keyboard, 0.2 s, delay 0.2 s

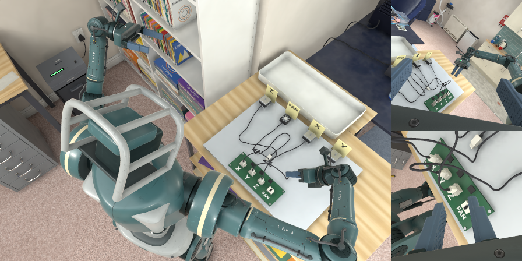R 288 1069 389, -56 76 33, 83 50 24, 30. L -206 715 754, 93 12 -34, -27 -37 -89, 110. Base. Camera 1236, -7 87 48, 100 8 0

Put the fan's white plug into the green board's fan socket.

R> d8 w26 k7 e4
